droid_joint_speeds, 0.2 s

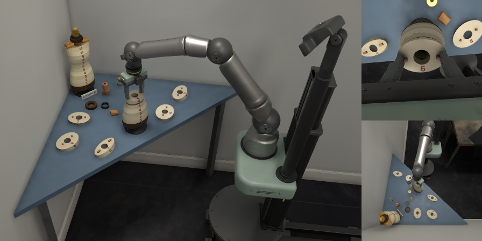R joints 6 33 -7 78 4 69 32, 618 -104 209, 0 0 -100, -71 -70 0, 66. Torso joints 393. Base. Camera 352 1249 1364, 3 -72 -69, -99 -9 6

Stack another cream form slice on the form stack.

[0.00, 0.02, 0.00, 0.06, 0.00, -0.08, 0.00, 0.45, 0.000, 0.000, 0.000, 0.00]
